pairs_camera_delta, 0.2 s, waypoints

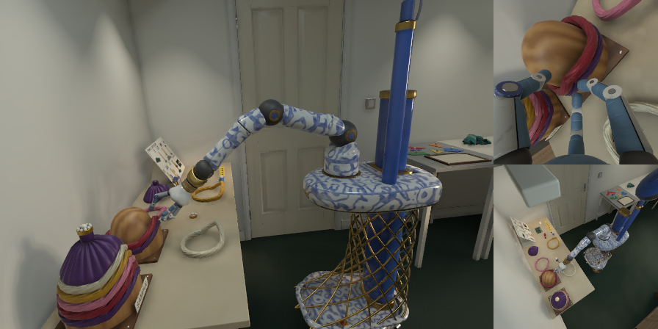R -331 197 1012, -68 71 16, 72 62 30, 36, tips 0 -50 147, 12 5 146, -12 10 147. Base. Camera 610, -7 -95 -30

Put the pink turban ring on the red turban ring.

position x=+17 y=-16 z=+17 rotation rx=+0.3 ry=+4.9 rz=+2.7 grip=-2 thumb thumb_x=+0 thumb_y=+2 thumb_z=+0 index index_x=+0 index_y=+0 index_z=+0 middle middle_x=+0 middle_y=-2 middle_z=+0 | base forward=-1 left=+0 turn_left=-0.1
